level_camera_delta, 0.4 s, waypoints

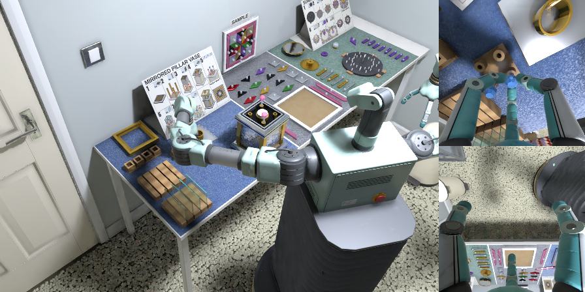R 829 1074 1206, 0 100 0, -98 0 -21, 142, tips 0 -82 147, 71 41 147, -71 41 147. L -132 1299 1217, 0 100 1, 74 0 67, 19, tips 0 17 146, 16 -9 146, -15 -9 146. Base. Camera 1329, 0 73 68, 100 -1 0

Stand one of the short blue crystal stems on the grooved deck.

R500500500t500500500m500500500 L522427502500500500485t500493497i493505497m508505495 B500500500
